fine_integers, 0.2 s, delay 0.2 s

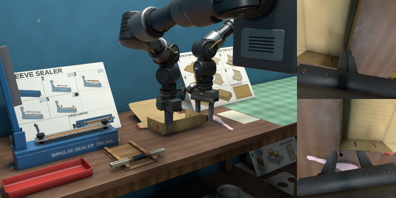R 506 -126 34, -1 0 -100, 98 19 -1, 50. L 513 69 35, 0 1 -100, -99 12 0, 1. Base. Camera -427 885 498, 76 -59 -27, -62 -79 -4
50637,-12632,3365,-19977,-24161,38,5001,51290,6866,3544,-20790,23514,141,74,0,0,0

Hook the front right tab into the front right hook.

52738,-11591,3086,-21006,-23265,-45,5037,51272,6739,3602,-20795,23541,66,0,1,0,-4
